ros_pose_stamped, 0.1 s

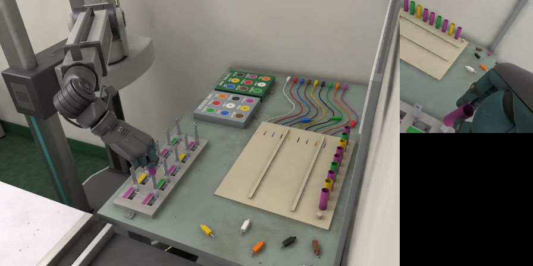R 486 -398 943, -1 26 -97, 100 0 -1, 12, tips 14 33 122, 24 61 123, 6 60 122, -8 29 64, -17 31 57. Base. Camera 963 -955 1517, -41 71 -57, 89 45 -7
pose: {position: {x: 0.4863, y: -0.3977, z: 0.9427}, orientation: {x: -0.700, y: -0.702, z: -0.088, w: 0.094}}
gripper: {position: 0.0119}
thumb: {thumb_x: 0.0140, thumb_y: 0.0335, thumb_z: 0.1216}
index: {index_x: 0.0235, index_y: 0.0611, index_z: 0.1226}
middle: {middle_x: 0.0060, middle_y: 0.0596, middle_z: 0.1224}
ring: {ring_x: -0.0080, ring_y: 0.0287, ring_z: 0.0643}
little: {little_x: -0.0168, little_y: 0.0312, little_z: 0.0567}
base: {forward: 0.0000, left: 0.0000, turn_left: 0.000}

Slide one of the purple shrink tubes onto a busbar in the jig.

pose: {position: {x: 0.4864, y: -0.3929, z: 0.9404}, orientation: {x: -0.704, y: -0.706, z: -0.052, w: 0.055}}
gripper: {position: 0.0000}
thumb: {thumb_x: 0.0137, thumb_y: 0.0401, thumb_z: 0.1195}
index: {index_x: 0.0234, index_y: 0.0579, index_z: 0.1216}
middle: {middle_x: 0.0059, middle_y: 0.0543, middle_z: 0.1202}
ring: {ring_x: -0.0078, ring_y: 0.0292, ring_z: 0.0625}
little: {little_x: -0.0160, little_y: 0.0313, little_z: 0.0576}
base: {forward: 0.0002, left: 0.0000, turn_left: 0.000}
